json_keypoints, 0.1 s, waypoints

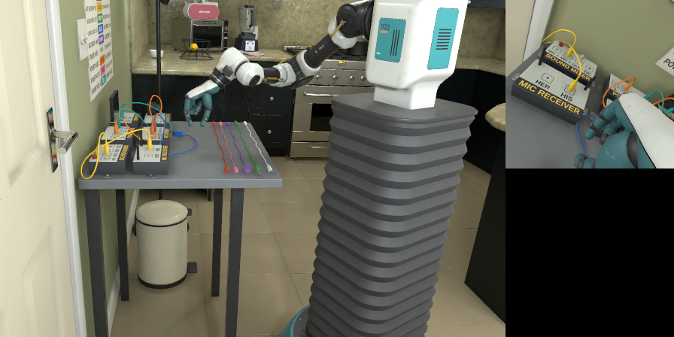R 422 -426 970, 9 8 -99, 86 -51 4, 11, tips 15 29 124, 15 65 125, 7 44 74, -10 40 66, -22 39 60. Base. Camera 1091 826 1338, -55 -76 -34, -82 57 6
{"arm": {"points": [411.3, -435.6, 1088.7, 408.8, -418.2, 969.0, 435.2, -434.0, 970.1], "thumb": [14.9, 28.6, 124.2], "index": [15.0, 64.9, 125.3], "middle": [6.6, 43.9, 74.3], "ring": [-9.7, 39.9, 65.8], "little": [-21.5, 39.3, 59.8]}, "base": [0.0, 0.0, 0.000]}

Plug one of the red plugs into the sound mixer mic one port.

{"arm": {"points": [412.5, -436.2, 1088.4, 408.8, -419.0, 968.7, 435.7, -435.0, 969.6], "thumb": [14.8, 28.6, 124.2], "index": [14.5, 65.2, 125.2], "middle": [6.5, 44.1, 73.9], "little": [-21.4, 39.3, 60.0]}, "base": [-0.1, -0.4, 0.000]}
